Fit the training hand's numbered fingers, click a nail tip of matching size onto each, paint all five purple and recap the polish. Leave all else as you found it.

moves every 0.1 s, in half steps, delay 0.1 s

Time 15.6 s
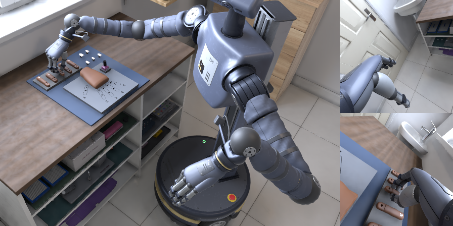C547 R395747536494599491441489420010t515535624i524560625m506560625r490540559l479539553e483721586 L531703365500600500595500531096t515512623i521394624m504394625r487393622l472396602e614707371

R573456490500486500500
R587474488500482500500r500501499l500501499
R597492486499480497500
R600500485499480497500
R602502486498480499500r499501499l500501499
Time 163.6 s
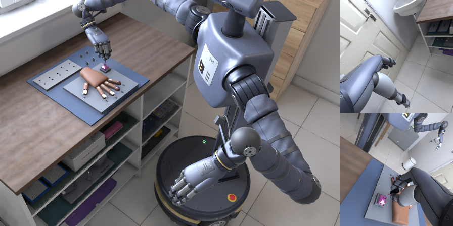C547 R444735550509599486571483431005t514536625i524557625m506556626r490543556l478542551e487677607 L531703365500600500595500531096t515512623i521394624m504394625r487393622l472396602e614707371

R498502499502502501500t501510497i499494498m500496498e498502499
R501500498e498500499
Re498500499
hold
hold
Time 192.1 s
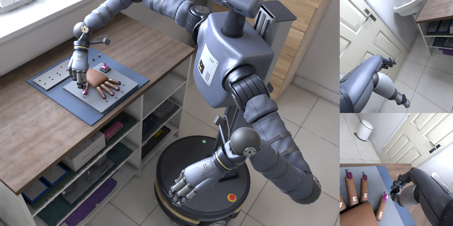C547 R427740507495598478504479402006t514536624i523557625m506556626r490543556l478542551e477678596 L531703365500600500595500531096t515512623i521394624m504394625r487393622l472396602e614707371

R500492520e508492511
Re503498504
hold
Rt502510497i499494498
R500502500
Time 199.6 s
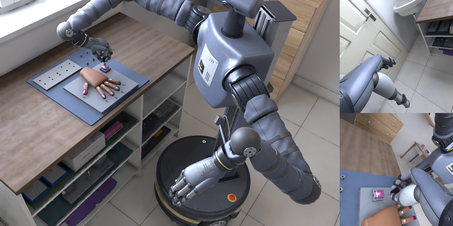C547 R444735543520598504593480530005t514536625i523557625m506556626r490543556l478542551e469667577 L531703365500600500595500531096t515512623i521394624m504394625r487393622l472396602e614707371

R506496432500564500500
R507498428498566499500e500520513
R507500428498566499500e506522525
R507500428500566500500e509528533
R508500426499566502500e511534538
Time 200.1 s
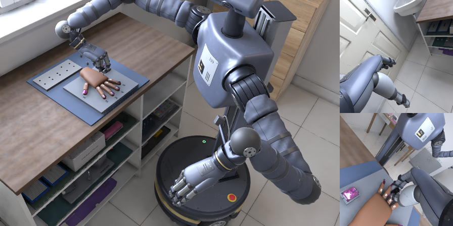C547 R446734524519598493594480471005t514536625i523557625m506556626r490543556l478542551e469670578 L531703365500600500595500531096t515512623i521394624m504394625r487393622l472396602e614707371

R507506428497566501500e515536543
R506510435497564501500e518528542
R505514447498556499500e517514534
R506516459498546499500e514504527
R505518476499532502500
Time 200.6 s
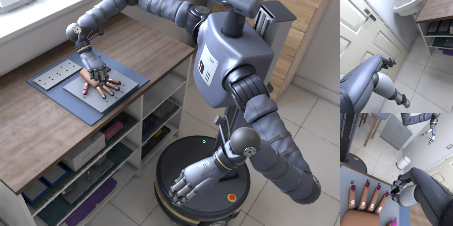C547 R447736506513598484563479425005t514536625i523557625m506556626r490543556l478542551e472678587 L531703365500600500595500531096t515512623i521394624m504394625r487393622l472396602e614707371

R502516492499518502500
R500510500
hold
R500502500499500502500
R500500500
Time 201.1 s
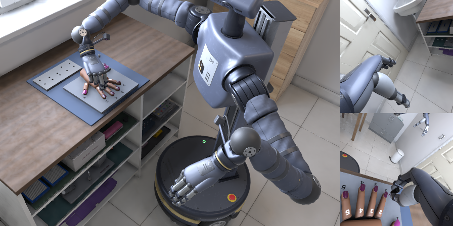C547 R447739504510598482554480418005t514536625i523557625m506556626r490543556l478542551e474678590 L531703365500600500595500531096t515512623i521394624m504394625r487393622l472396602e614707371

hold
R502500501
R505510503
R507520503
R505518504
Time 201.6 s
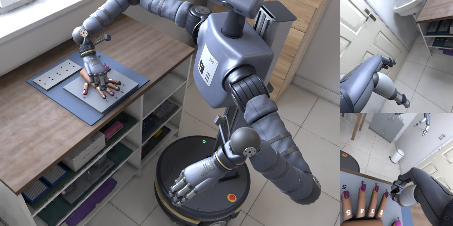C547 R448741504509598482554480418005t514536625i523557625m506556626r490543556l478542551e474679590 L531703365500600500595500531096t515512623i521394624m504394625r487393622l472396602e614707371

R499510502502500501500
R497504501
R499502502
R500502500t503514496i499491497m500495498
R504502495
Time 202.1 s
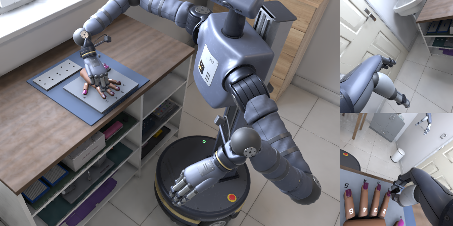C547 R448743505509598483554480418005t514536625i523557625m506556625r490543556l478542551e474680591 L531703365500600500595500531096t515512623i521394624m504394625r487393622l472396602e614707371

R507502490
R510502487
R511502485
R513504486
R510504489t501509497i498494497m500496498
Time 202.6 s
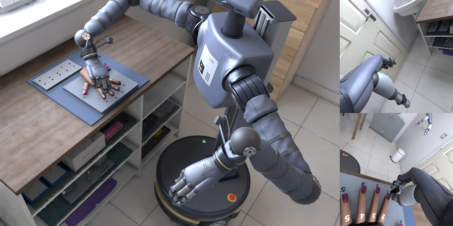C547 R450743502509598483554481418005t515537625i525557625m506557626r490543556l478542551e474680590 L531703365500600500595500531096t515512623i521394624m504394625r487393622l472396602e614707371

R505500494
R497492501
R489482508i498494498
R482482516
R479486517e500492500
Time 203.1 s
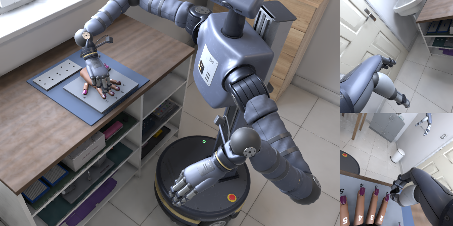C547 R450741502509598483554481418006t515536625i524557625m506556626r490543556l478542551e474679590 L531703365500600500595500531096t515512623i521394624m504394625r487393622l472396602e614707371

R486494511e500494500
R496498505e500498500
hold
hold
R500488504500488500500
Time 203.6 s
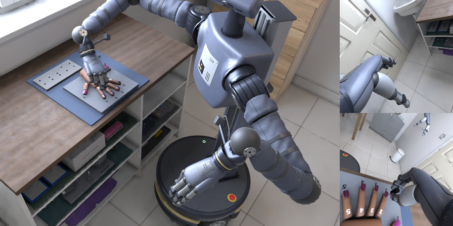C547 R447740504509598483554481418006t515536625i524557625m506556626r490543556l478542551e474678590 L531703365500600500595500531096t515512623i521394624m504394625r487393622l472396602e614707371

R498480514500472500500
R495478529500458500500
R495482544500446500500e487494472
R494486559499438502500t501512496i499493497e487492472
R494488568499436502500t502514495i498492497m500495498e490490475
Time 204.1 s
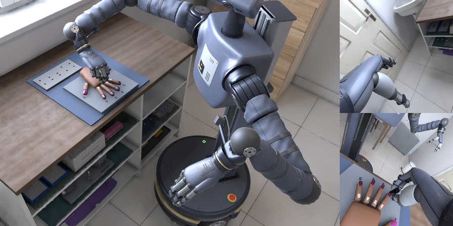C547 R447735512514598486579481442006t515536625i524557625m506556626r490543556l478542551e471678586 L531703365500600500595500531096t515512623i521394624m504394625r487393622l472396602e614707371

R495494573499434502500
R493500576501434503500
R492502578502434501500
R494502579500434500500e497490492
R496504575500434500500e500464491
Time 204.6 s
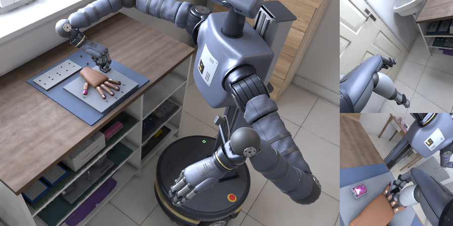C547 R445734533518598495598482499005t515537624i523557625m506556626r490543556l478542551e469677581 L531703365500600500595500531096t515512623i521394624m504394625r487393622l472396602e614707371

R495504571500434500500e502448490
R495504562500442500500e506454496
R497506549502454501500e504472500
R498508528501470503500e502488501
R498506508500484500500t501511497m500496498e501496498
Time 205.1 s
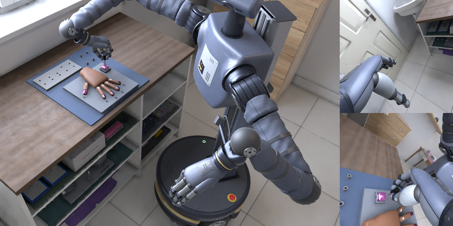C547 R444735549518598504586482548005t515537624i523557625m506556626r490543556l478542551e470667580 L531703365500600500595500531096t515512623i521394624m504394625r487393622l472396602e614707371

R500504500500492500500t501509497i499493498
hold
Ri499494498m500497499
Rt501510497
R499500502
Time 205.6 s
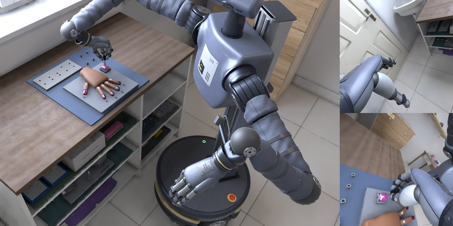C547 R444736549518598504583483552006t515536624i524557625m506556626r490543556l478542551e470667580 L531703365500600500595500531096t515512623i521394624m504394625r487393622l472396602e614707371

R499504502503500499500
R498510499504500497500
R498518499504500497500
R500522500e494504489
R500522500
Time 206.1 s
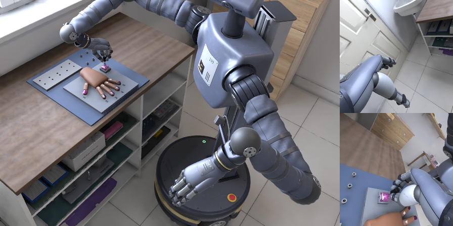C547 R444739550520598507583480552006t515536624i524557625m506556626r490543556l478542551e469669578 L531703365500600500595500531096t515512623i521394624m504394625r487393622l472396602e614707371

R500516500
R500510500
hold
hold
hold
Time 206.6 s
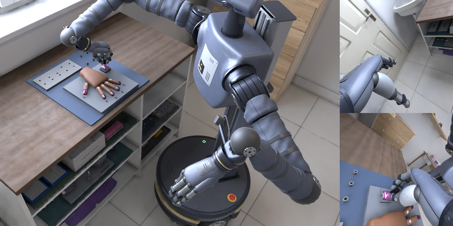C547 R444742550519598506583480552006t515536624i524557625m506556626r490543556l478542551e469669577 L531703365500600500595500531096t515512623i521394624m504394625r487393622l472396602e614707371

hold
hold
hold
hold
hold
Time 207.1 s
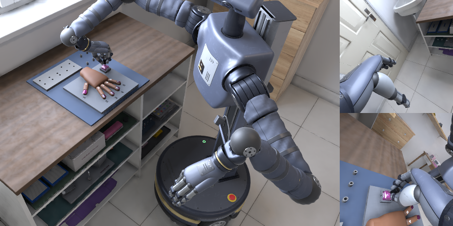C547 R444742550519598506583480552006t515536624i524557625m506556626r490543556l478542551e469669577 L531703365500600500595500531096t515512623i521394624m504394625r487393622l472396602e614707371

hold
hold
hold
hold
hold
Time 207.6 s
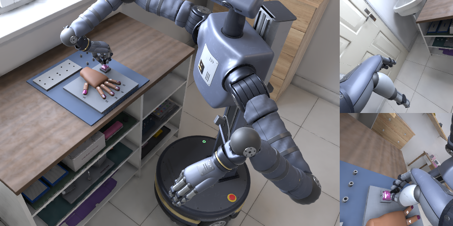C547 R444742550519598506583480552006t515536624i524557625m506556626r490543556l478542551e469669577 L531703365500600500595500531096t515512623i521394624m504394625r487393622l472396602e614707371

hold
hold
hold
hold
R500502500498500499500
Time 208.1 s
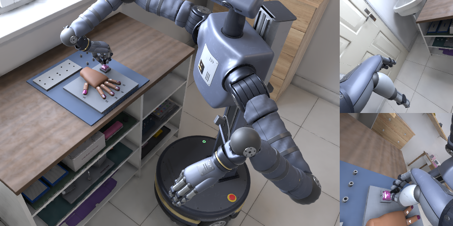C547 R444742550519598506583480552006t515536624i524557625m506556626r490543556l478542551e469669577 L531703365500600500595500531096t515512623i521394624m504394625r487393622l472396602e614707371

R500504500
R502506501499500497500
R502508501
R500508500
R500508500t502510497m500496498
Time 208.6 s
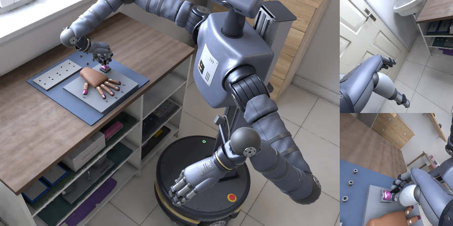C547 R444743550521598506583479552006t514536624i524557625m506557626r490543556l478542551e468670577 L531703365500600500595500531096t515512623i521394624m504394625r487393622l472396602e614707371

Rt502512497i498493498m500495498
Rt502513496i498492497m500494497
Ri498491497m500493497
hold
R499506502
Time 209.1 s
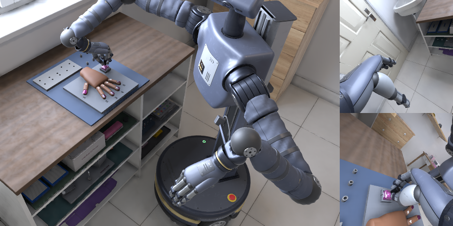C547 R444743550521598506583479552005t514537624i524557625m507557626r490543556l478542551e468671577 L531703365500600500595500531096t515512623i521394624m504394625r487393622l472396602e614707371

R497504501501500494500
R496500500501500489500e495500482
R496500500502500492500
R498500499501500494500e496496485
Re498494490
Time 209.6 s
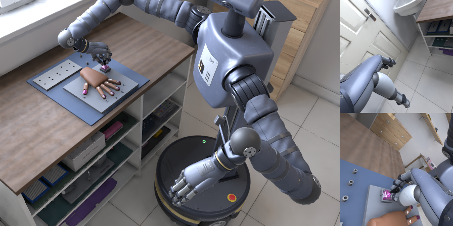C547 R443743550526596506582474552005t515537624i524557625m507556626r490543556l478542551e467671574 L531703365500600500595500531096t515512623i521394624m504394625r487393622l472396602e614707371

hold
R500498500
hold
hold
R500500500500500504500
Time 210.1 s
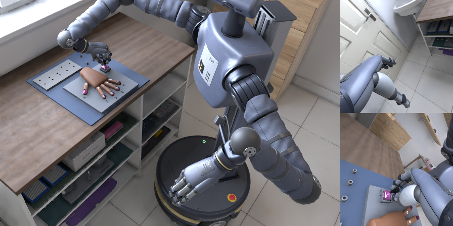C547 R444742549527596506581474552005t515537624i524557625m507556626r490543556l478542551e467670573 L531703365500600500595500531096t515512623i521394624m504394625r487393622l472396602e614707371

R502498501501500507500
R502498501500500509500
R502500501500500509500
R500504500
R500506500501500503500
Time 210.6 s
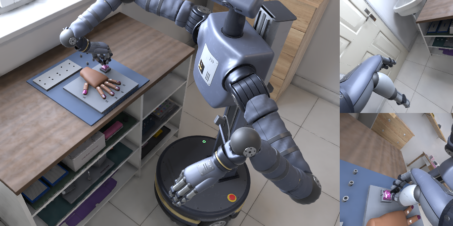C547 R444742550521598507583479552005t515537624i524557625m507556626r490543556l478542551e468668575 L531703365500600500595500531096t515512623i521394624m504394625r487393622l472396602e614707371

R500508500
R500508500
hold
hold
R502504501500500504500
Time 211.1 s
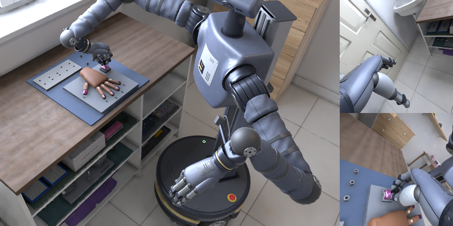C547 R443743550520598507583479552005t515536625i524557625m507556625r490543556l478542551e468669575 L531703365500600500595500531096t515512623i521394624m504394625r487393622l472396602e614707371

R504502500500500509500
R506500501500498513500
R506498501501498516500
R504494500501500516500t502510497i499494498m499497499
R505494498500500513500
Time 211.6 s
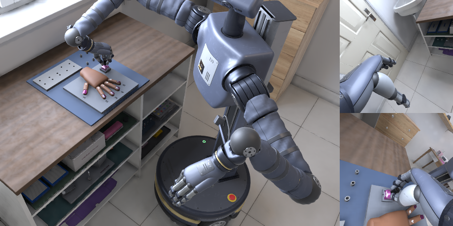C547 R444743550509599508584488552005t515536625i524557625m507556625r490543556l478542551e470666579 L531703365500600500595500531096t515512623i521394624m504394625r487393622l472396602e614707371

hold
hold
hold
hold
hold
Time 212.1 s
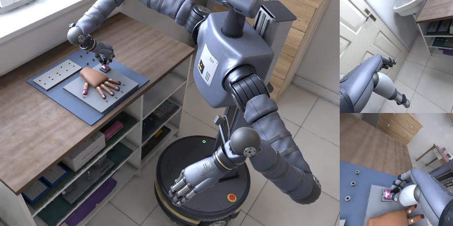C547 R444742549505600508585492553005t515536625i524557625m506556626r490543556l478542551e471665581 L531703365500600500595500531096t515512623i521394624m504394625r487393622l472396602e614707371

hold
hold
hold
hold
hold
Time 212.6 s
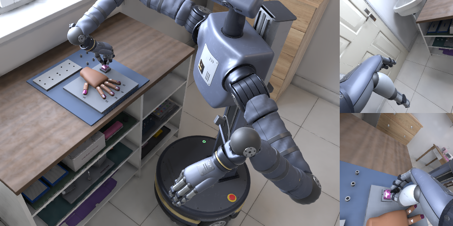C547 R444742549505600508585492553005t515536625i524557625m506556626r490543556l478542551e471665580 L531703365500600500595500531096t515512623i521394624m504394625r487393622l472396602e614707371

hold
hold
hold
hold
hold
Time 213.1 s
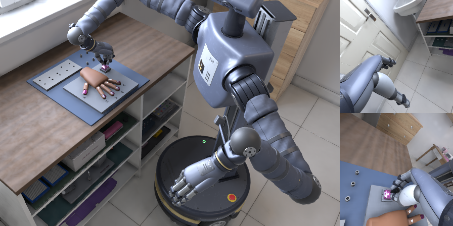C547 R444742549505600508585492553005t515536625i524557625m506556626r490543556l478542551e471665580 L531703365500600500595500531096t515512623i521394624m504394625r487393622l472396602e614707371

hold
hold
R499500502497500496500
R497502501496500494500
R497502501494500493500t501509497
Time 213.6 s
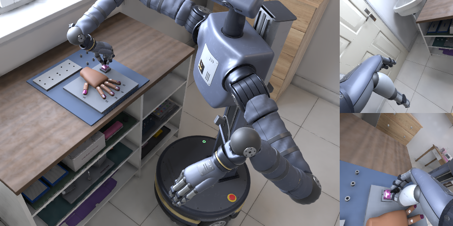C547 R444742550506600507585491553005t515536625i524557625m506556626r490543556l478542551e471665581 L531703365500600500595500531096t515512623i521394624m504394625r487393622l472396602e614707371

R500502500494500493500
R500504500
R500508500e498500495
R500508500e498498495
R499508502t501511497i498493497m500496498
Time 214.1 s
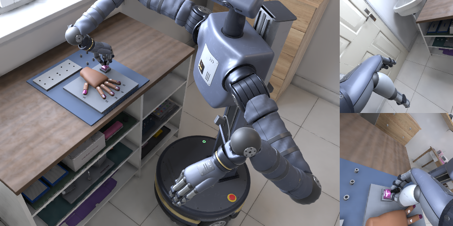C547 R444744549510599504584489553005t515536624i524557625m506556626r490543556l478542551e470666580 L531703365500600500595500531096t515512623i521394624m504394625r487393622l472396602e614707371

Rt501509497i498494497
hold
hold
Ri499494498
R500500500
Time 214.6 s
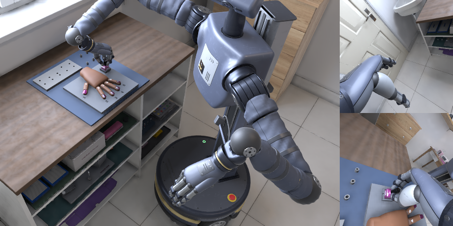C547 R444744549510599504584489553005t515536624i524557625m506556626r490543556l478542551e470667580 L531703365500600500595500531096t515512623i521394624m504394625r487393622l472396602e614707371

hold
hold
hold
hold
hold
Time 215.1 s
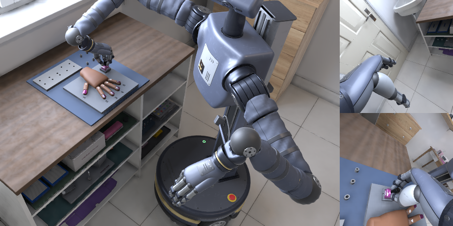C547 R444744549510599504584489553005t515536624i524557625m506556626r490543556l478542551e470667580 L531703365500600500595500531096t515512623i521394624m504394625r487393622l472396602e614707371

hold
hold
hold
hold
hold
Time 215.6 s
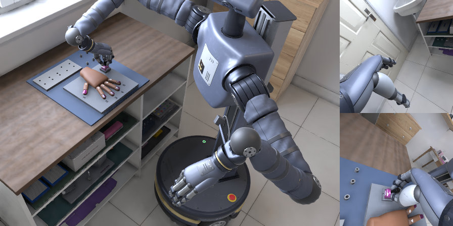C547 R444744549510599504584489553005t515536624i524557625m506556626r490543556l478542551e470667580 L531703365500600500595500531096t515512623i521394624m504394625r487393622l472396602e614707371

hold
hold
R500502500
R500506500498504499500
R500506500498518499500e501520512
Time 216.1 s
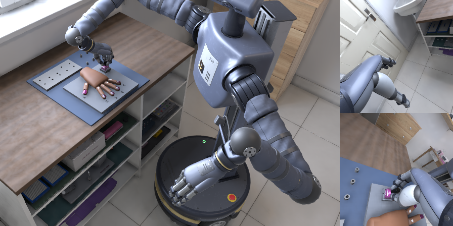C547 R444745549510599504584489553005t515537624i524557625m506556625r490543556l478542551e470667580 L531703365500600500595500531096t515512623i521394624m504394625r487393622l472396602e614707371

R499504502498534499500t501510497i498493497
R498504504498552499500t501512496i498492497m500496498
R500504504498568499500t501513496m500495498
R500504504496584498500
R500504504496594498500
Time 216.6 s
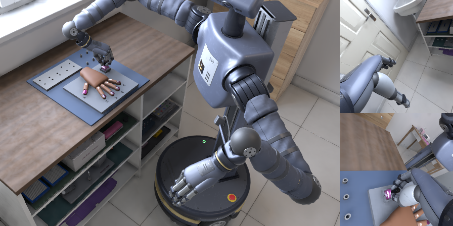C547 R444745550511599497599489510004t514537624i524556624m506556625r490543556l478542551e472671585 L531703365500600500595500531096t515512623i521394624m504394625r487393622l472396602e614707371

R502504505496598498500
R503504504496600498500
R503504504496600498500e573526590
R505504504496600500500
R505504504496600500500
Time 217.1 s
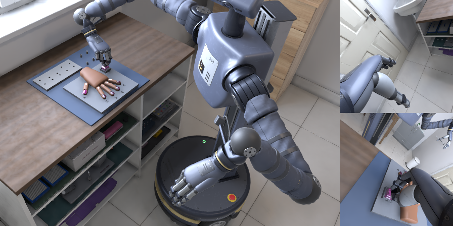C547 R444745550504599487568488428004t514537624i524556624m506556625r490543556l478542551e485677605 L531703365500600500595500531096t515512623i521394624m504394625r487393622l472396602e614707371

R505504504496600498500
R505504504496600498500
R505504503496596498500
R504504502496584500500
R504504502496572500500t504512497i498492497m500493497
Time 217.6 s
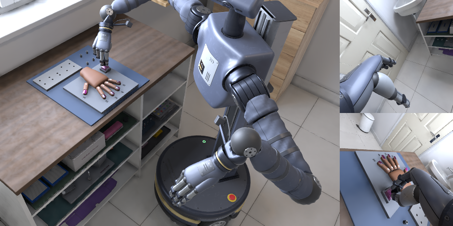C547 R445745551492599486485485402004t514538624i524557625m506557626r490543556l478542551e510682623 L531703365500600500595500531096t515512623i521394624m504394625r487393622l472396602e614707371

R504504500498566499500
R504504500498560499500
R504504500497554501500
R503504499498550499500e518506504
R503504499498552499500
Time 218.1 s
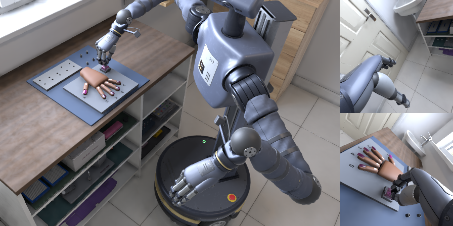C547 R445745551485598491435483426004t515538624i524557625m506557626r490543556l478542551e522684628 L531703365500600500595500531096t515512623i521394624m504394625r487393622l472396602e614707371

R504506497498554499500
R504506497498556499500
R501504498498558499500
R501504498498568499500
R502504496496580500500
